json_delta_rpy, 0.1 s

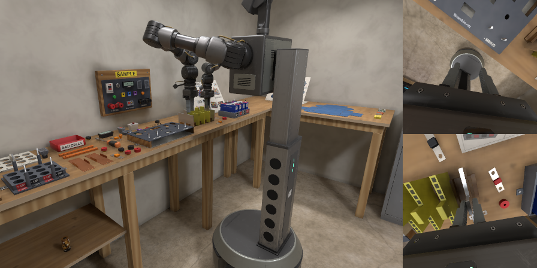R 578 -234 959, 0 0 -100, -6 -100 0, 14. L 380 190 1032, 0 0 -100, 34 -94 0, 46. Base. Camera -533 1231 1321, 60 -74 -30, -78 -62 0

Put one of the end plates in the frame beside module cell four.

{"right": {"grip": 0.00}}
